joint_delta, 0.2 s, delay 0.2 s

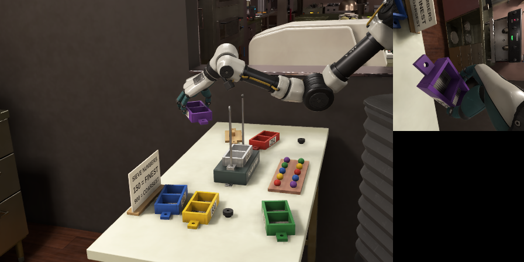R joints 31 26 83 3 -75 -21, 563 -505 981, -3 -53 -84, 100 6 -7, 67, tips 15 7 124, 24 88 125, 6 88 125, -10 43 56, -22 41 51. Torso joints 394. Base. Camera 774 980 1375, -13 -94 -31, -99 16 -5

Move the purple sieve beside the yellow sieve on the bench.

R501495507495492501485t502534495i499481499m499483497r500500500l500500500 B487567587
